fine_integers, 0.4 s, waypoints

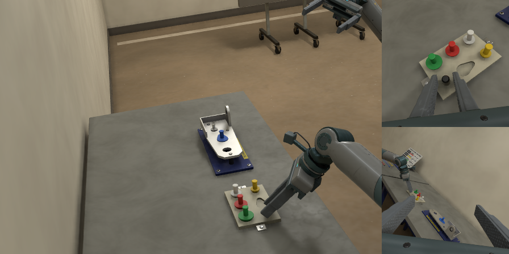R 364 -431 337, 65 76 -7, 72 -58 38, 128. L 629 203 33, 61 -19 -77, -29 -96 0, 32. Base. Camera 700 1313 817, 8 -90 -43, -99 -3 -12
36379,-43128,33673,-16921,-12310,-18967,12800,62891,20284,3338,28315,-4246,10262,3235,0,0,0

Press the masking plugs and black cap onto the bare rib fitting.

36368,-43097,33684,-16912,-12322,-18978,12800,63170,20149,3094,28309,-4249,10272,36,-5,4,0
